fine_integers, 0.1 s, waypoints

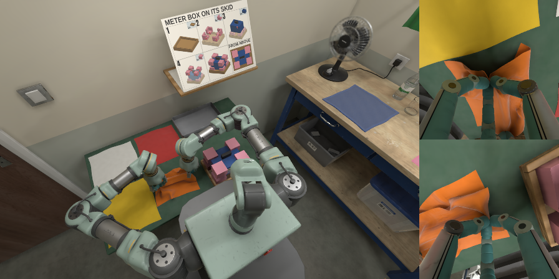R 410 0 51, 0 1 -100, -86 -50 -1, 0, tips 0 -7 145, 8 4 145, -8 -1 144. L 424 170 54, 0 0 -100, 98 19 -1, 1, tips 0 10 144, 7 -4 141, -5 -5 145. Base. Camera -52 143 993, 51 -29 -81, -49 -87 0
41035,-25,5063,-27184,15599,-3,3,0,-746,14481,785,423,14514,-764,-68,14409,42448,16993,5358,-19963,-24235,82,120,0,1016,14430,736,-433,14086,-505,-497,14487,0,0,0

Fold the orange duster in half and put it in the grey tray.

41993,-67,8604,-27293,15662,12,2530,0,1417,13010,-2081,-1201,12033,2096,-1158,12089,42444,16980,8726,-18511,-25368,-97,1717,0,-1134,13041,-1056,587,12655,2216,1266,12069,-15,14,1
